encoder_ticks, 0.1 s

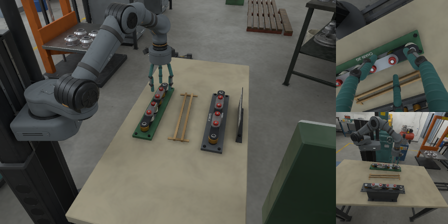R joints 27 -84 49 72 -19 70 35, 446 315 931, 0 0 -100, -6 100 0, 80. Torso joints 774. Base. Camera 489 -710 1581, -1 78 -62, 100 0 -1
2355,1087,2600,2869,1832,2839,2442,80,774,0,0,2048

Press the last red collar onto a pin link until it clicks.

2346,1092,2543,2884,1814,2892,2428,80,774,0,0,2048
